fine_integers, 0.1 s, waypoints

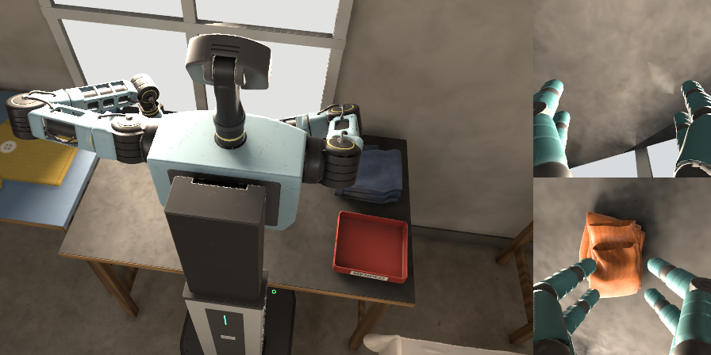R 347 2 816, 24 -11 -97, -88 39 -26, 49, tips 19 -33 131, 19 33 131, -19 32 131, -19 -33 131. L 327 304 931, 0 0 -100, 41 91 0, 112, tips 19 66 131, 19 -66 131, -19 -66 131, -19 66 131. Base. Camera -549 -138 2048, 57 6 -82, 13 -99 2
34687,208,81615,-16293,24982,-3311,4921,1852,-3266,13115,1857,3275,13126,-1857,3242,13119,-1857,-3283,13135,32679,30405,93072,6639,30695,-40,11170,1867,6589,13125,1857,-6556,13111,-1857,-6585,13105,-1857,6610,13117,0,0,0

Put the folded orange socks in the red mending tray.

34766,53,81569,-16292,24981,-3308,4919,1927,-3307,13113,1857,3254,13118,-1857,3276,13123,-1857,-3270,13145,32692,30344,93129,6646,30705,75,11170,1864,6606,13174,1857,-6613,13145,-1857,-6575,13145,-1857,6590,13160,3,11,2
